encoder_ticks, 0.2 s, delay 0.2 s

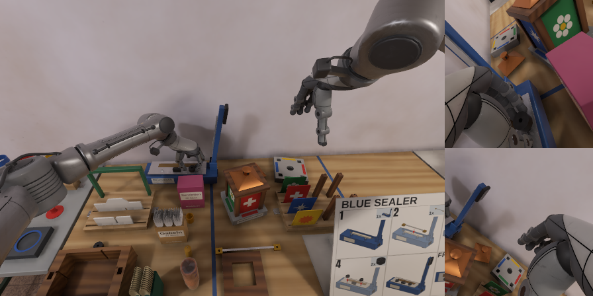R joints 68 75 -31 123 -103 98 -121, 509 -238 410, 0 0 -100, 100 0 0, 104, tips 9 -10 133, 25 112 135, 7 113 135, -11 113 131. L joints 65 33 -62 72 95 -59 -44, 720 60 82, 1 1 -100, -9 100 1, 30, tips 15 -28 134, 25 -75 136, 7 -74 135, -11 -43 71. Torso joints 760. Base. Head -6 40. Camera 141 -9 668, 76 -7 -65, -10 -100 0
2827,2897,1700,3444,880,3158,667,104,9,-10,133,25,112,135,7,113,135,-11,113,131,2784,2425,1338,2872,3133,1382,1552,30,15,-28,134,25,-75,136,7,-74,135,-11,-43,71,760,0,0,2048,1984,2505

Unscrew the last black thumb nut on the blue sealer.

2830,2896,1700,3446,881,3161,670,104,9,-10,133,25,112,135,7,113,135,-11,113,131,2782,2427,1343,2876,3136,1379,1550,7,16,-37,134,25,-73,136,7,-70,135,-11,-43,70,760,0,0,2048,1984,2505
